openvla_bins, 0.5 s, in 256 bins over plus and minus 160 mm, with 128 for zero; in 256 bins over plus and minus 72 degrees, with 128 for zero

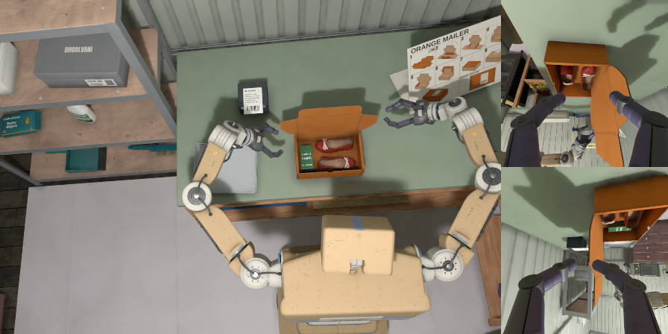R 497 -188 1743, -77 0 64, -24 93 -29, 21, tips 0 -19 146, 0 18 146. L 99 -88 1770, 73 10 68, -17 -93 33, 60, tips 0 43 146, 0 -34 147. Base. Camera 2620, -9 -32 -94

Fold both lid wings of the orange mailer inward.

128 128 128 128 128 128 42 128 128 128 128 128 128 113 74 133 133 146 109 53 128 116 128 128 135 128 128 128 128
